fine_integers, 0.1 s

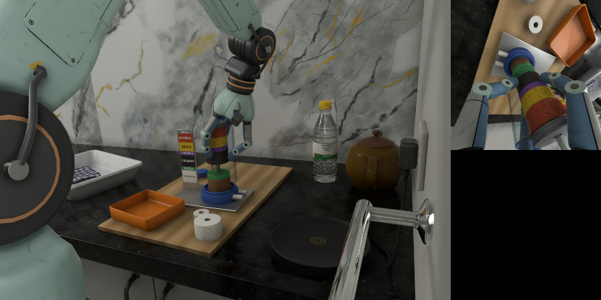R 518 -117 139, 11 33 -94, 33 88 34, 48, tips 0 -23 146, 32 16 147, -33 18 147. Base. Camera -265 -252 369, 95 16 -28, 14 -99 -7
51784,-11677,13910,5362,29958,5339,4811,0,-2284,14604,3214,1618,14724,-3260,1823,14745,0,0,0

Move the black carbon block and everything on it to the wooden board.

51782,-11681,17409,5360,29972,5294,3306,0,-2277,14607,2327,1482,14531,-2332,1646,14544,6,3,0
